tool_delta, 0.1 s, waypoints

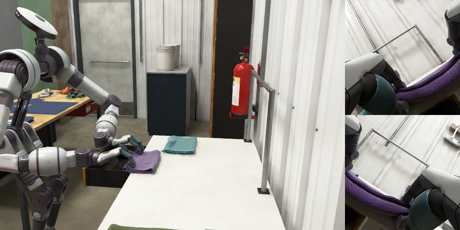R -219 687 1507, 77 63 -4, 63 -77 -2, 6, tips 22 45 152, 30 72 155, 6 72 154. L -196 685 1683, 75 64 -17, -62 77 14, 6, tips 22 -45 153, 31 -71 155, 6 -71 155. Base. Camera 1502, 0 26 97, 100 0 0

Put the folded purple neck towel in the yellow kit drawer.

R500503495501500500494t504530487i499477491m500488495 L501497495499500500494t503468486i498522490m501512494 B501500500
